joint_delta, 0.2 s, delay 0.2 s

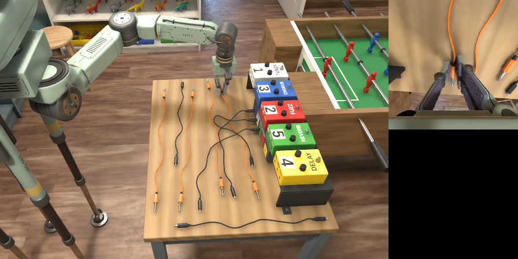R joints -63 99 91 82 -96 -91 -113, 768 231 21, -1 5 -100, -100 -7 0, 12. Torso joints 611. Base. Camera 583 -745 843, 5 68 -73, 100 -8 0

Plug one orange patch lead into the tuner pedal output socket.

R496536464491474469682488 B500500500
